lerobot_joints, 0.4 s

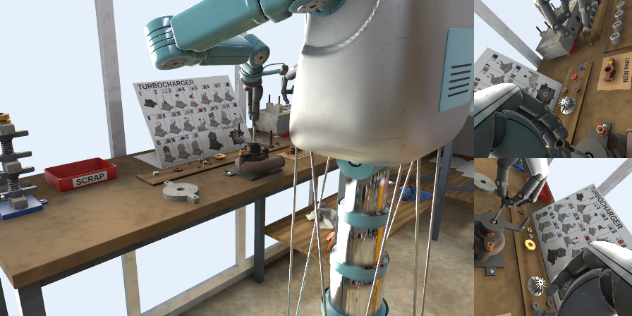R joints 19 46 -20 123 57 -76 -5, 404 -216 202, 0 0 -100, 71 70 0, 11, tips 15 29 124, 15 65 125, 6 44 75. L joints 70 27 -92 117 36 -65 57, 387 -5 180, 0 0 -100, -76 66 0, 9, tips 15 -34 124, 24 -57 126, 7 -58 125. Torso joints 455. Base. Camera -413 838 406, 69 -66 -30, -69 -72 0
{"right_j1.pos": 18.6, "right_j2.pos": 45.5, "right_j3.pos": -19.7, "right_j4.pos": 122.5, "right_j5.pos": 56.6, "right_j6.pos": -76.0, "right_j7.pos": -5.0, "right_grip.pos": 11, "right_thumb_x.pos": 15.2, "right_thumb_y.pos": 28.8, "right_thumb_z.pos": 123.8, "right_index_x.pos": 15.4, "right_index_y.pos": 65.3, "right_index_z.pos": 125.0, "right_middle_x.pos": 6.1, "right_middle_y.pos": 43.8, "right_middle_z.pos": 74.5, "left_j1.pos": 69.5, "left_j2.pos": 27.1, "left_j3.pos": -92.2, "left_j4.pos": 116.8, "left_j5.pos": 35.8, "left_j6.pos": -65.5, "left_j7.pos": 56.8, "left_grip.pos": 9, "left_thumb_x.pos": 15.2, "left_thumb_y.pos": -34.0, "left_thumb_z.pos": 124.2, "left_index_x.pos": 24.5, "left_index_y.pos": -57.4, "left_index_z.pos": 125.8, "left_middle_x.pos": 6.7, "left_middle_y.pos": -57.9, "left_middle_z.pos": 125.1, "t1.pos": 455.4, "forward.pos": 0.0, "left.pos": 0.0, "turn_left.pos": 0.0}

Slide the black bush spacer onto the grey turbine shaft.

{"right_j1.pos": 18.6, "right_j2.pos": 45.5, "right_j3.pos": -19.7, "right_j4.pos": 122.5, "right_j5.pos": 56.6, "right_j6.pos": -76.0, "right_j7.pos": -5.0, "right_grip.pos": 12, "right_thumb_x.pos": 15.3, "right_thumb_y.pos": 29.3, "right_thumb_z.pos": 123.9, "right_index_x.pos": 15.1, "right_index_y.pos": 64.6, "right_index_z.pos": 124.9, "right_middle_x.pos": 6.1, "right_middle_y.pos": 43.8, "right_middle_z.pos": 74.0, "left_j1.pos": 67.3, "left_j2.pos": 26.9, "left_j3.pos": -93.1, "left_j4.pos": 115.5, "left_j5.pos": 32.7, "left_j6.pos": -64.0, "left_j7.pos": 57.1, "left_grip.pos": 0, "left_thumb_x.pos": 15.4, "left_thumb_y.pos": -39.1, "left_thumb_z.pos": 122.6, "left_index_x.pos": 23.6, "left_index_y.pos": -53.8, "left_index_z.pos": 124.7, "left_middle_x.pos": 6.5, "left_middle_y.pos": -55.6, "left_middle_z.pos": 124.1, "t1.pos": 455.4, "forward.pos": -0.1, "left.pos": 0.0, "turn_left.pos": 0.0}
